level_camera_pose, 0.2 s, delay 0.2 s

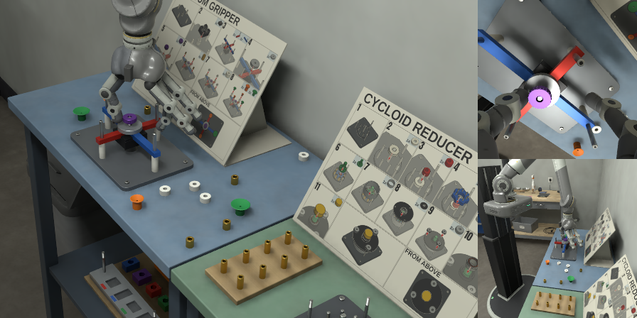R -174 867 1463, 0 100 0, 97 0 -24, 76, tips 0 -51 176, 30 124 157, 0 49 178, -30 125 157. Camera 962, 3 55 83, 100 -5 0
R457717616500600500597500476076t500500500i500500500m500500500r500500500

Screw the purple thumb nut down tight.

R464717620500600500597500476066t500501500r500501500
